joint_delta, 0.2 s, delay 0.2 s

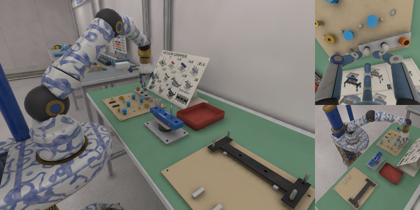R joints -17 45 22 71 -17 67 -5, 554 276 932, 0 -1 -100, 71 71 -1, 30, tips 0 -23 147, 20 11 146, -19 12 146. Torso joints 505. Base. Camera 92 -544 1269, 49 75 -44, 83 -56 -1

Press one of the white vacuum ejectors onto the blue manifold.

R500503498512498485502501t500500501i500500500m499500500 B500500500
